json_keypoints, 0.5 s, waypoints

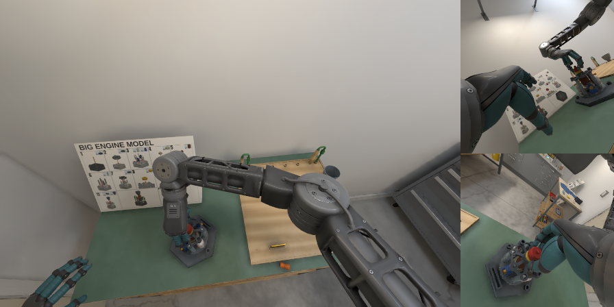R 405 109 151, 0 1 -100, -99 10 0, 35, tips 15 22 124, 24 72 125, 6 72 125, -10 40 66. L 299 376 150, 64 -42 -64, -55 34 -76, 96, tips 15 12 123, 21 -106 124, 4 -106 125, -13 -107 122. Base. Camera 235 -9 722, 62 -8 -78, -12 -99 0
{"right": {"points": [405.0, 108.4, 271.0, 432.4, 106.1, 150.9, 377.3, 111.8, 151.0], "thumb": [15.4, 21.5, 124.1], "index": [24.2, 72.2, 124.9], "middle": [6.4, 71.6, 124.7], "ring": [-9.9, 39.8, 65.6]}, "left": {"points": [222.2, 426.5, 227.2, 267.0, 395.5, 105.5, 330.4, 355.9, 194.2], "thumb": [15.1, 12.0, 123.1], "index": [21.1, -105.7, 124.2], "middle": [4.0, -106.2, 125.3], "ring": [-12.5, -106.9, 121.5]}, "base": [0.0, 0.0, 0.000]}

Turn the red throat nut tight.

{"right": {"points": [404.8, 108.6, 271.0, 427.5, 106.6, 151.0, 382.7, 111.4, 151.0], "thumb": [15.0, 27.3, 124.1], "index": [24.2, 66.7, 124.9], "middle": [6.4, 65.6, 124.7], "ring": [-9.9, 40.0, 65.2]}, "left": {"points": [222.4, 426.4, 227.3, 267.1, 395.4, 105.6, 330.5, 355.8, 194.3]}, "base": [-0.2, 0.0, 0.000]}
